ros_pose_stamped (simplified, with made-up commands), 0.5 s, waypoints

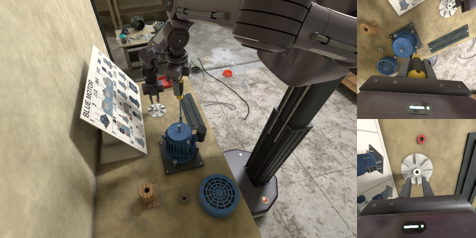R 538 -334 84, 0 0 -100, -100 0 0, 26. L 453 -68 364, -1 -1 -100, -53 -85 2, 33. Base. Camera 570 475 821, -13 -65 -75, -97 23 -3
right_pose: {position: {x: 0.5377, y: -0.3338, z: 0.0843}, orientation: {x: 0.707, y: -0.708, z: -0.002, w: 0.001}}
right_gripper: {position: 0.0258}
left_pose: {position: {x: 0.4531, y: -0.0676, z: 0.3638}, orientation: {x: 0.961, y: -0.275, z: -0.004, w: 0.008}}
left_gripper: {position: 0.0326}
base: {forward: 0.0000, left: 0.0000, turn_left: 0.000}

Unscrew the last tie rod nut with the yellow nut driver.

right_pose: {position: {x: 0.5371, y: -0.3346, z: 0.0845}, orientation: {x: 0.706, y: -0.708, z: -0.001, w: 0.000}}
left_pose: {position: {x: 0.4478, y: -0.0699, z: 0.3656}, orientation: {x: 0.647, y: -0.763, z: -0.006, w: 0.003}}
left_gripper: {position: 0.0000}
base: {forward: 0.0000, left: -0.0001, turn_left: 0.000}
